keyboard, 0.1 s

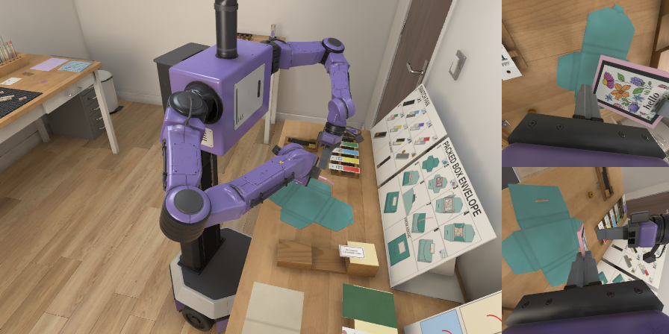R 211 650 806, 40 68 62, 38 -73 57, 4. L 278 703 917, -19 94 -28, -52 -34 -78, 0. Base. Camera 813, 2 62 79, 100 -3 0

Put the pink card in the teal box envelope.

R> a2 f13 w1 i1 L> a2 f9 s3
